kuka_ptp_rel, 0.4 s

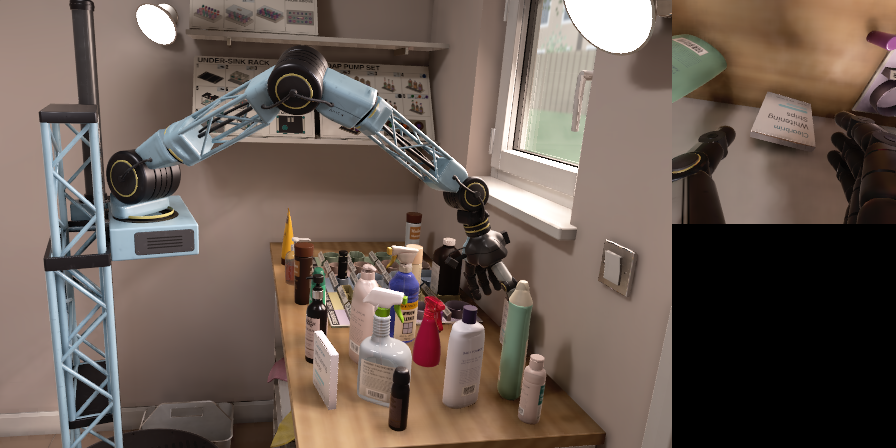R joints 49 56 31 79 -41 31 -84, 846 -454 146, 37 -16 -92, 19 98 -9, 131, tips 0 -78 176, 30 75 178, 0 76 178, -30 76 178. Torso joints 570. Camera -28 -1454 644, 38 89 -25, 92 -38 4

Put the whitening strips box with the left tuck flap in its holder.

PTP_REL {A1 -1.38, A2 4.08, A3 -0.95, A4 -3.14, A5 -2.34, A6 -1.45, A7 1.77}
GRIP(124.3)
SET_thumb({thumb_x 0.0, thumb_y 2.1, thumb_z 0.1})
SET_index({index_x 0.0, index_y -3.4, index_z 0.1})
SET_middle({middle_x 0.0, middle_y -4.9, middle_z 0.0})
SET_ring({ring_x 0.0, ring_y -2.7, ring_z -0.1})
SET_torso({t1 1.2})
